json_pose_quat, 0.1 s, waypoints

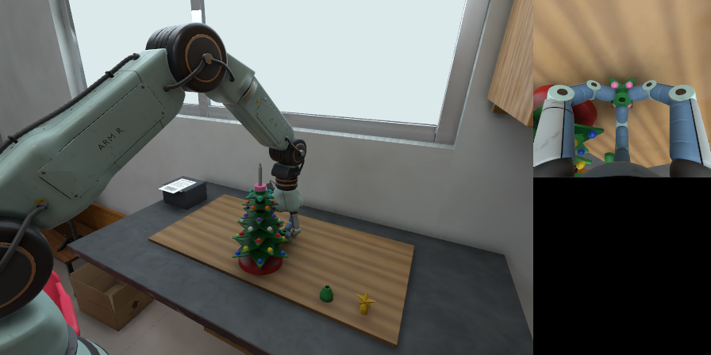R 553 -36 30, -1 0 -100, 60 -80 0, 19, tips 0 -19 132, 16 8 132, -15 8 132. Base. Camera -35 -435 482, 73 58 -36, 62 -78 0
{"arm": {"position": [0.553, -0.036, 0.030], "rotation": [0.000, -0.948, -0.319, 0.007], "gripper": 0.019, "thumb": [0.000, -0.019, 0.132], "index": [0.016, 0.008, 0.132], "middle": [-0.015, 0.008, 0.132]}, "base": [0.000, 0.000, 0.000]}

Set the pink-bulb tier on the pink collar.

{"arm": {"position": [0.549, -0.045, 0.107], "rotation": [0.000, -0.928, -0.373, 0.006], "gripper": 0.005, "thumb": [0.000, -0.015, 0.129], "index": [0.009, 0.005, 0.128], "middle": [-0.007, 0.004, 0.128]}, "base": [0.001, 0.000, 0.001]}
